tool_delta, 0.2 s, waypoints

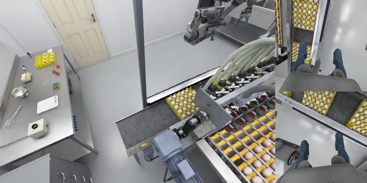R 570 557 982, 34 94 -4, -40 11 -91, 72. L 928 599 1218, -15 93 -32, -37 25 90, 72. Base. Camera 1937, -6 78 62, 100 8 0

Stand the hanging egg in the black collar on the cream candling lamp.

R499499500 L500501500500500500500 B529480514
